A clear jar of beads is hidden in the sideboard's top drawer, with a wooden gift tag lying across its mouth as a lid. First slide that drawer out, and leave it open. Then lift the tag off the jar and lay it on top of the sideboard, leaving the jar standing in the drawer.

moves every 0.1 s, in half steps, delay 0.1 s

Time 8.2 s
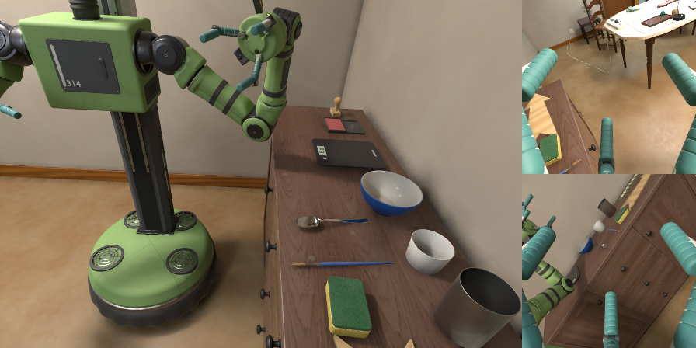C536 R384558372589508455454528415102e299609423 L492532377457507410413473540102e507595445

hold
L501506501501498499500
L503512503505498497500
L509530505512494489500
L513548506519490485500
L518566510526486477500
L519580512531484474500
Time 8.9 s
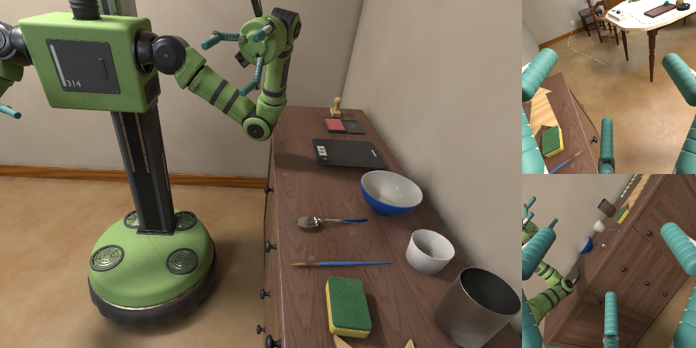C536 R384558372589508455454528415102e299609423 L493537377461515409410475535102e507596447

L519590512537484471500
L519594512537482471491
L519596512538482470500
L516598512538482470485
L515600511538482470500e502498545
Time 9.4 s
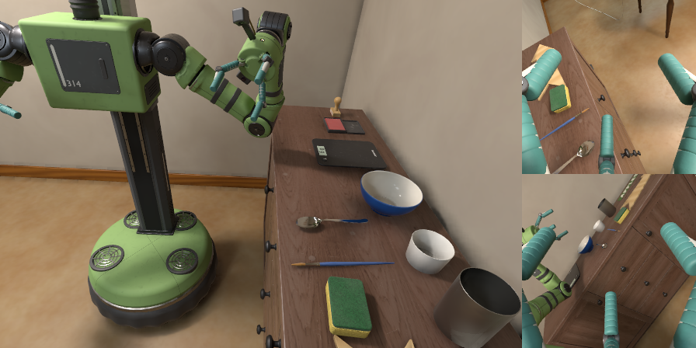C536 R384558372589508455454528415102e299609423 L497555380477543413403488519090e507596454

L513600509538482470492e506492554
L512602511537482471500e506488554
L512602511537482471492
L509604511537482471500
L508606510537482468492
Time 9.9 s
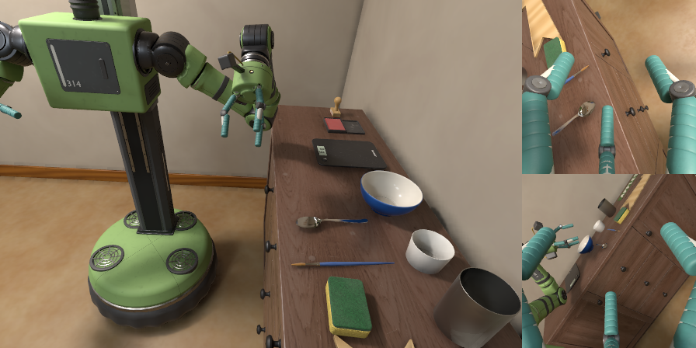C536 R384558372589508455454528415102e299609422 L499576381499567426400505506071e508595464

L506608508537484468500
L503608508537484468490
L503610508537482471500
L503612508537482471492
L505616507537482471500
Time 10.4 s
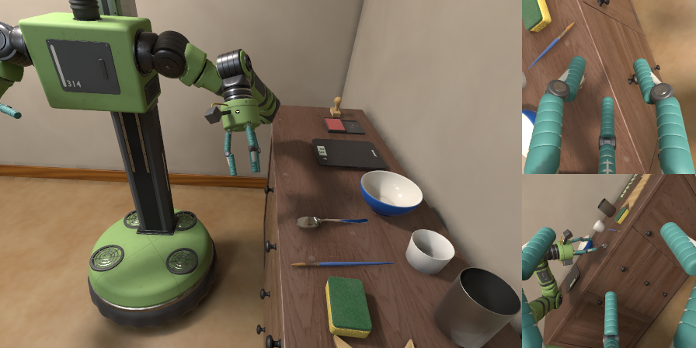C536 R384558372589508455454528415102e299609422 L500598383523581446404526498051e511590466

L505618507538484470500e536426460
L505610507533486473500e537418450
L503592508527488476500e531424445
L502578507522490482500e521440441
L506568508519490485500e507474447
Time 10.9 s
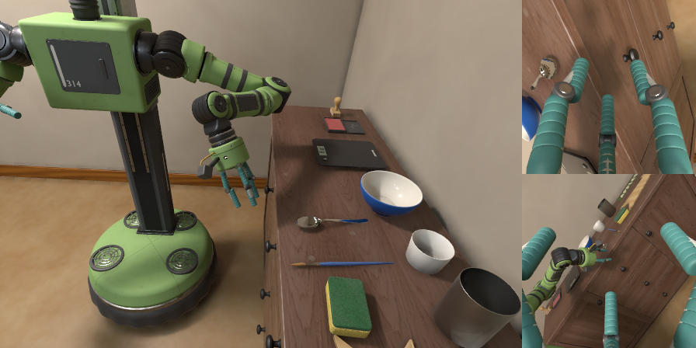C536 R384558372589508455454528415102e299609423 L501619384544584469411545496047e517576457

L510580509522490482500e487530451
L512604511529488477500e470574449
L511620512533488476500e462584444
L512624511533488476500e461570441
L513604512527490479500e469546448
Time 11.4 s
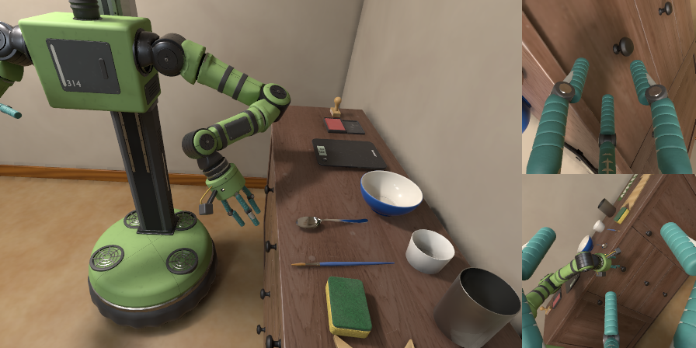C536 R384558372589508455454528415102e299609423 L504638386558581488419558497047e512586446

L512578511518492483500e479526460
L509548508509496490500e490510475
hold
hold
hold
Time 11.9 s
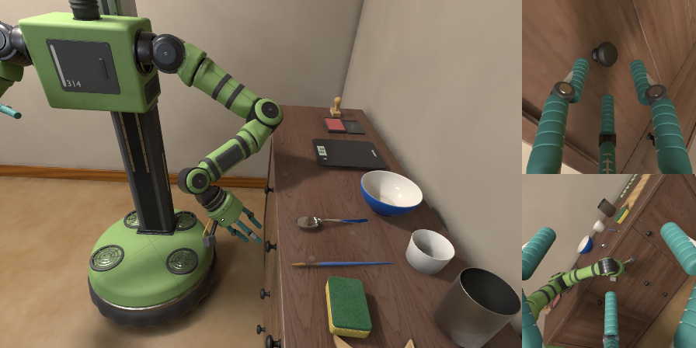C536 R384558372589508455454528415102e299609423 L506651387566575499425566500047e510590441

L501500501501500501500
hold
L500500500
L501502499
L506506500
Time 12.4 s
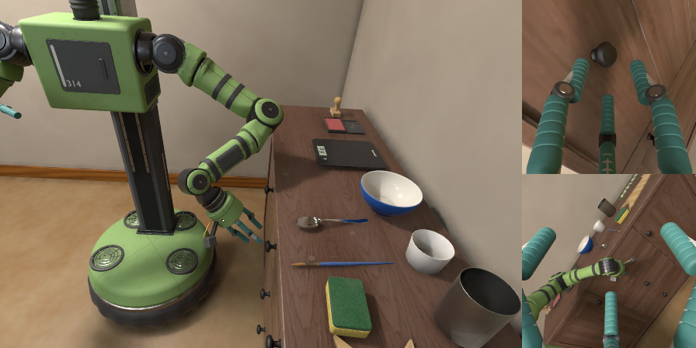C536 R384558372589508455454528415102e299609423 L506651387565576499424565501047e510589441

L516514501e504490498
L530528500e507486498
L543538501
L548546500
L545546500500500500500
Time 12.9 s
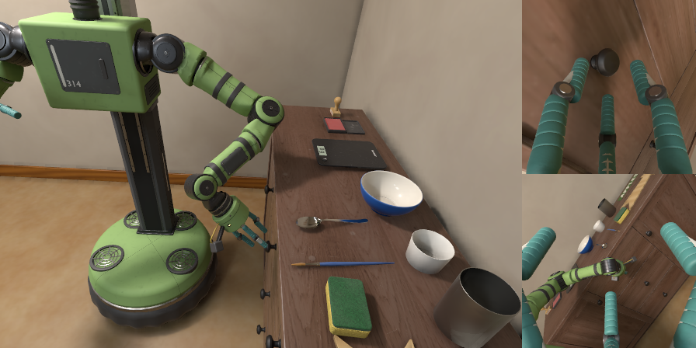C536 R384558372589508455454528415102e299609422 L512657387565576499424565501047e511588441

L537538501
L527528500
hold
hold
hold
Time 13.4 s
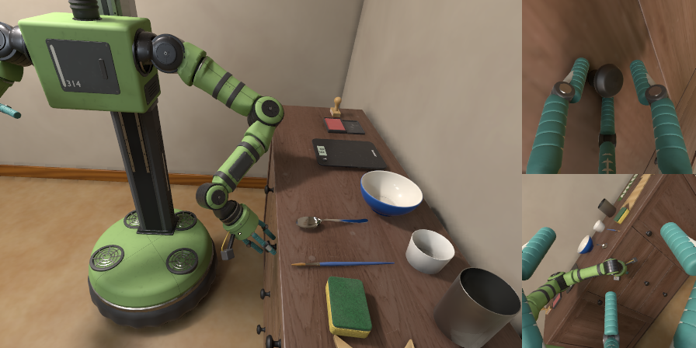C536 R383558372589508455454528415102e299609422 L516662387566575500425566501047e510588442

L506504500500500500460
L506502500500500500460
L504502501500500500460
L503500503500500500490
L502500504500500500490
L497500503500500500490
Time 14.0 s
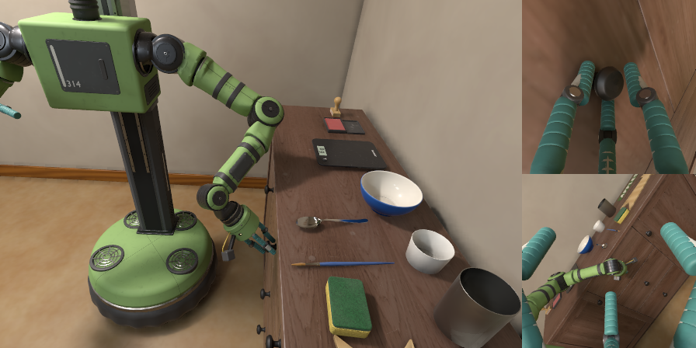C536 R384558372589508455454528415102e299609422 L517662387565576499424565501034e510588442

L489500503
L475500504
L458500502
L435500503
L414502503e478528477
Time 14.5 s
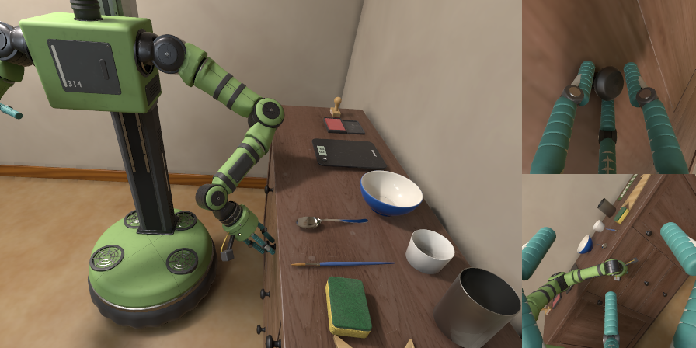C536 R384558371589508455454527415102e299609422 L514662387566575499425566500034e510590441

L404502502e476524467
L402502504e476516457
L404502502e476512452
L405502504e473512449
L402502504e470512446
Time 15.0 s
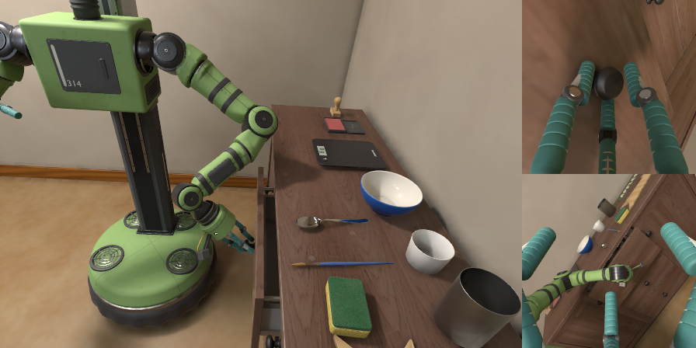C536 R384558372589508455454527415102e299609423 L498662387567575500425567500034e505593433

L402502504e469510445
L402502504e464508441
L404502505e461508441
L405502504e459506438
L405502504e454504437
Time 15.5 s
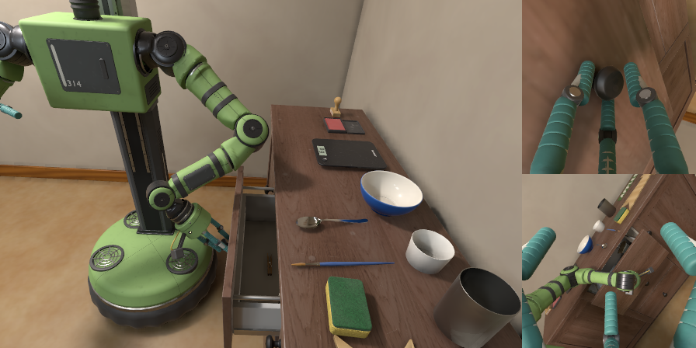C536 R384558372589508455454527415102e299609423 L482662387567575500425567499034e499594422

L404502505e450502436
L404502505e446500435
L404502505e443498435
L405502504e437496435
L407502505e434492436
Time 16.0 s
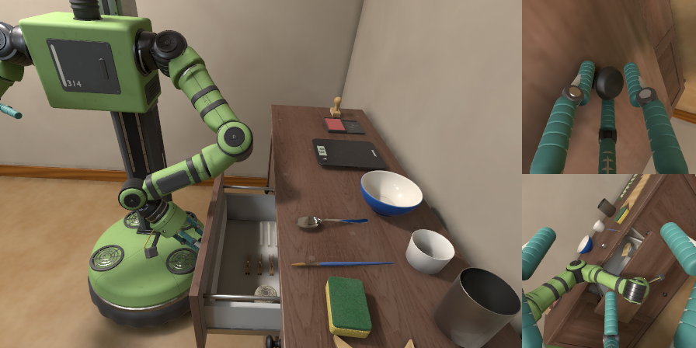C536 R384558372589508455454528415102e299609423 L466662387567575500425567499034e489594410

L407502505e430490437
L404502505e426488439
L404502505e420488442
L405502506e418488448
L410502505e420488455
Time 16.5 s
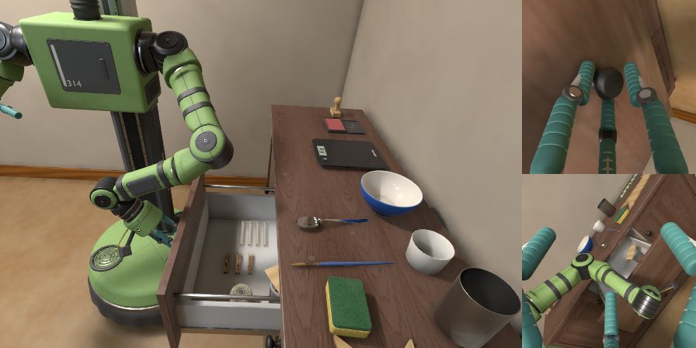C536 R384558372589508455454527415102e299609423 L450662387567575500425567499034e475591398

L418502504e424488462
L428502505e433488467
L444502506e448488474
L458502505e461490481
L471502506e475492489
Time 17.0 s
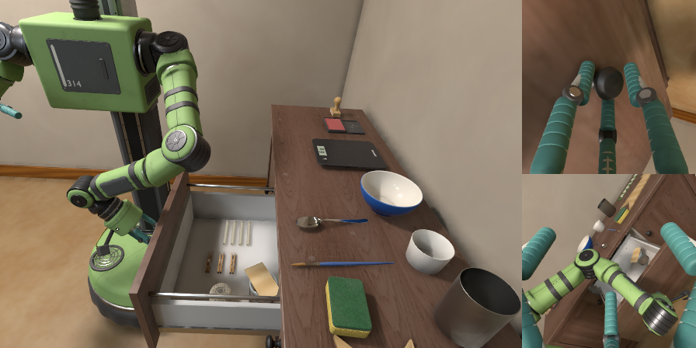C536 R384558372589508455454528415102e299609423 L439662387567574500426567499034e464589392

hold
hold
hold
hold
hold
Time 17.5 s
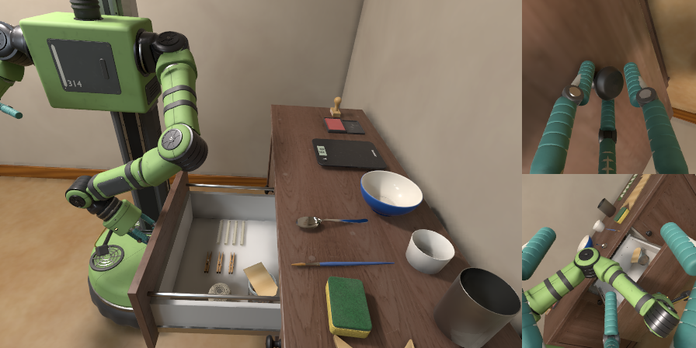C536 R384558372589508455454527415102e299609423 L439662387567574499426567499034e463588392

hold
hold
hold
L485502505502502504520
L490500505e498492496
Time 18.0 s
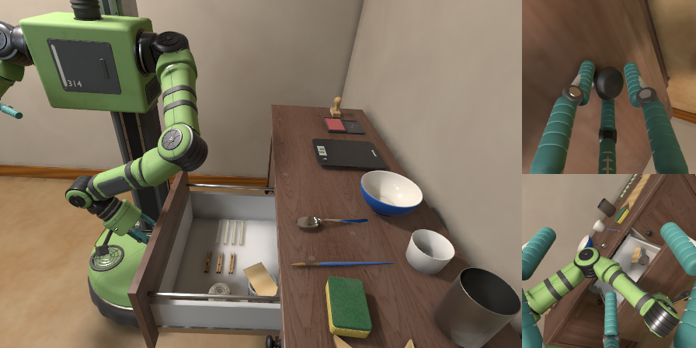C536 R384558372589508455454527415102e299609423 L438663387566575499425566500040e462588392

L495490503e491476486
L490476499499502501500e485460478
L471456496493502507500e481440470
L454432491485504516500e484422467
L449406479477506525500e503406470
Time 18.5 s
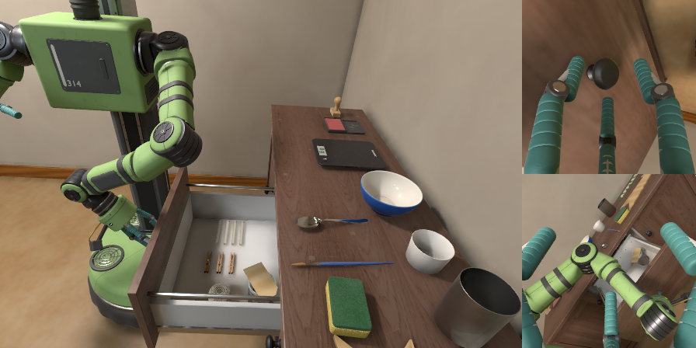C536 R384558372589508455454528415102e299609423 L434657387563578496422563499054e460579387

L456386468472508531500e526402480
L479374457471508533500
L504370450472508531507
L537376447473508527500
L567388447477508522511
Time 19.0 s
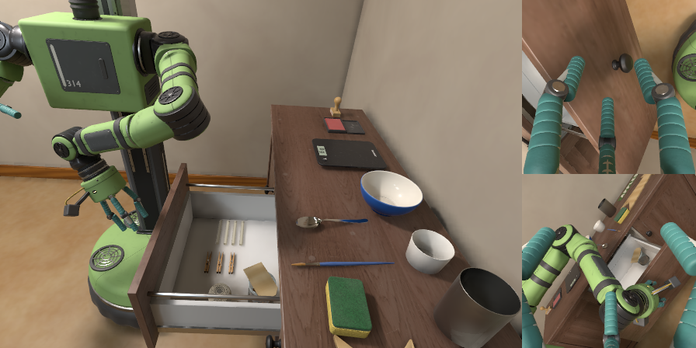C536 R384558372589508455455528415102e299609423 L430633379544587477410544494061e471560386

L596406450480506517500
L615426453482506514505
L630448461486506512500
L638468466488506511506
L644488471489506509500e617498643
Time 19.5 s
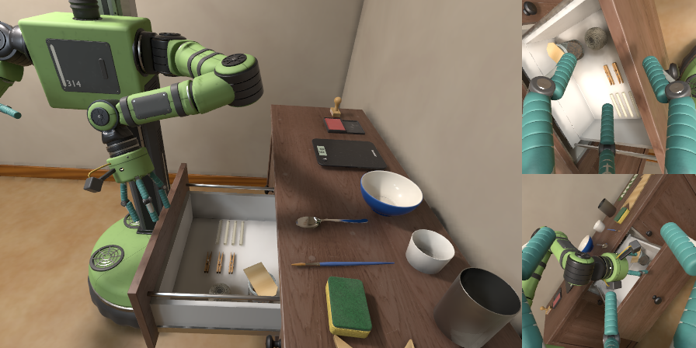C536 R384558372589508455455528415102e299609423 L453618370533588465406533494077e500550405

L646502475489504506500e601506645
L645520480490504505500
L644532484493504505500
L642548488495504503500
L638560490495504503500
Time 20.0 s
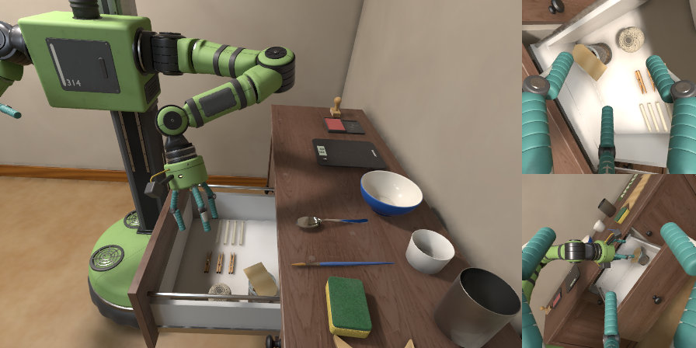C536 R384558372589508455455528415102e299609423 L481622365528587459404528495077e516553433

L631572492493504502500
L623582492495504503500
L607590494495504503500
L588592495
L561580495497502500500
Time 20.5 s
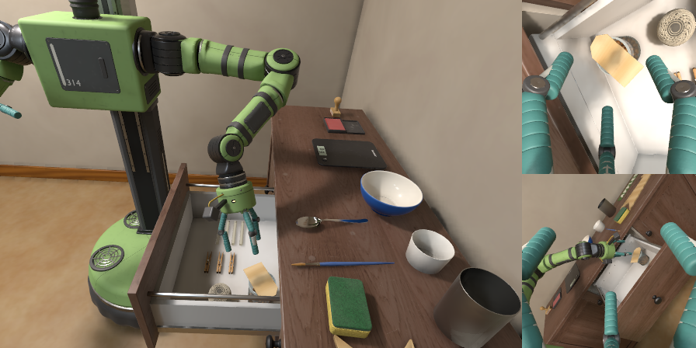C536 R384558372589508455454528415102e299609423 L505638363525586455403526496077e519557444

L535562497
L515536498
L506518500
hold
hold
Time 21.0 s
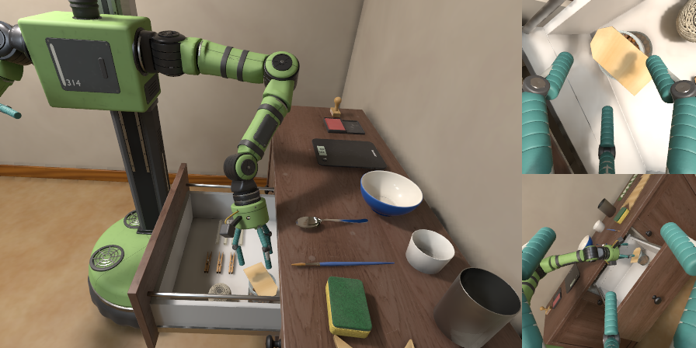C536 R384558372589508455454527415102e299609423 L510646363525586455403526497077e519558442

hold
L500512500
L501526499
L501546499
L501558499
L501558501
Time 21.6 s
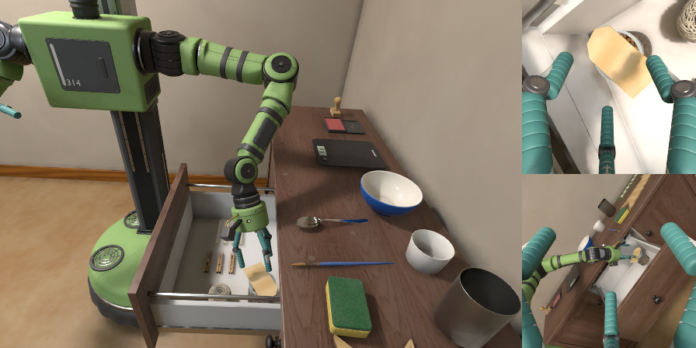C536 R384558372589508455454528415102e299609423 L510651363525586455403526496077e518560439

L499548501
L499530501
hold
hold
L500500500500500500460
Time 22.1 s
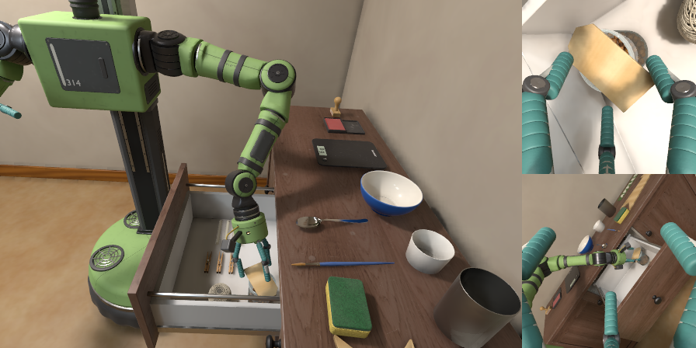C536 R384558372589508455454528415102e299609423 L510658363525586455403526496077e517562436

L500500500500500500460
L500500500500500500460
L500500500500500500460
L500498500500500500490
L500492500500500500490
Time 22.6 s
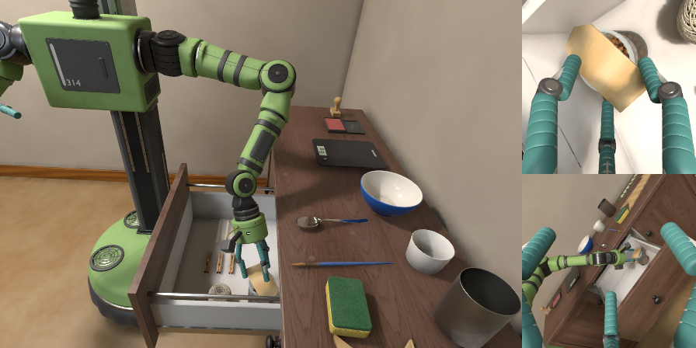C536 R384558372589508455454528415102e299609423 L510658363525586455403526497063e517562436

L500480500500498500490
L501464499
L500450500
L500450500500500500500
L500460500
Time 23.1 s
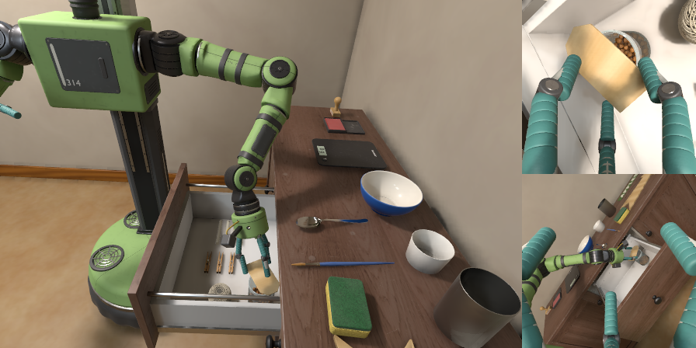C536 R384558372589508455454528415102e299609423 L510651363525586455404526496063e518560440

L500476500
hold
L500496500
hold
hold
L493490499
